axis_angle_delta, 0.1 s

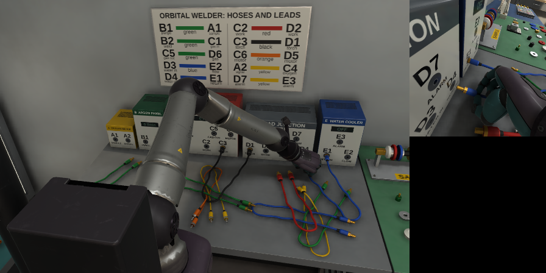R 661 -344 14, 43 0 -90, 0 -100 0, 0, tips 17 37 106, 19 54 108, 6 45 63, -10 43 56, -22 41 51. Base. Camera -348 -221 761, 83 20 -53, 21 -98 -5

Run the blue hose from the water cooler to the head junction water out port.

position: 0.2 0.0 -0.1; rotation: -0.93 -0.32 -0.16 0.2; thumb: 0.1 0.3 -0.1; index: 0.0 -0.3 -0.1; middle: 0.0 0.0 0.0; ring: 0.0 0.0 0.0; little: 0.0 0.0 0.0
base: 0.0 0.0 0.0
